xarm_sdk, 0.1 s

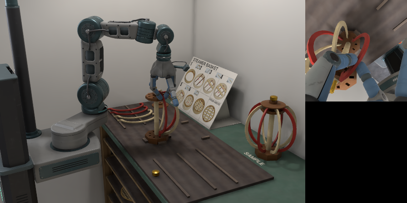R 454 -67 244, 1 6 -100, -100 9 0, 2, tips 0 -10 158, 119 0 143, 0 11 158, -119 0 143. Base. Camera -287 -1317 753, 45 82 -35, 87 -49 -2
arm.set_servo_cartesian([454.2, -67.0, 244.1, -179.8, 3.5, -94.9])
arm.set_gripper_position(11)
arm.move_thumb(0.0, -10.1, 158.4)
arm.move_index(118.6, 0.0, 143.0)
arm.move_middle(0.0, 11.0, 158.1)
arm.move_ring(-118.6, 0.0, 143.0)
base.move(0.0, 0.0, 0.0)

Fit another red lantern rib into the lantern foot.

arm.set_servo_cartesian([454.8, -67.2, 239.9, -179.8, 3.4, -94.7])
arm.set_gripper_position(0)
arm.move_thumb(0.0, -7.0, 157.2)
arm.move_index(118.9, 0.0, 142.6)
arm.move_middle(0.0, 4.9, 155.0)
arm.move_ring(-118.9, 0.0, 142.7)
